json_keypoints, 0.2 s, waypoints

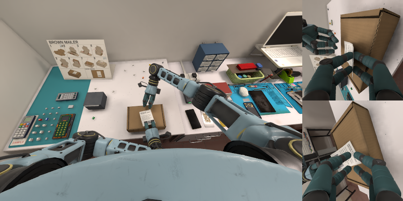R 410 -9 916, -63 29 -72, 65 -31 -70, 4, tips 18 -10 131, 19 10 131, -19 10 131, -19 -10 131. L 294 -9 905, 82 12 -56, -55 -8 -83, 0, tips 19 7 129, 19 -5 128, -19 -6 128, -19 6 128. Base. Camera 120 -6 1486, 49 -4 -87, -8 -100 0
{"right": {"points": [485.5, -43.9, 1001.9, 402.0, -5.0, 924.2, 417.6, -12.4, 907.4], "thumb": [18.4, -10.4, 130.9], "index": [18.6, 9.9, 131.5], "middle": [-18.6, 10.0, 131.3], "ring": [-18.6, -10.3, 131.1]}, "left": {"points": [195.9, -23.3, 972.1, 288.7, -9.9, 896.5, 299.8, -8.3, 913.1], "thumb": [18.6, 7.4, 128.8], "index": [18.6, -5.0, 127.6], "middle": [-18.6, -6.3, 127.8], "ring": [-18.6, 6.1, 128.0]}, "base": [0.0, 0.0, 0.000]}

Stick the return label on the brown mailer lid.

{"right": {"points": [481.7, -43.5, 1007.5, 398.1, -4.6, 929.7, 413.7, -12.0, 913.0], "thumb": [18.4, -9.9, 130.4], "index": [18.6, 10.7, 131.2], "middle": [-18.6, 10.4, 131.1], "ring": [-18.6, -9.7, 131.4]}, "left": {"points": [200.0, -17.6, 982.7, 293.4, -10.1, 907.0, 304.6, -9.2, 923.6], "thumb": [18.6, 2.2, 126.6], "index": [18.6, 2.4, 124.3], "middle": [-18.6, 2.5, 123.7], "ring": [-18.6, -1.7, 124.6]}}
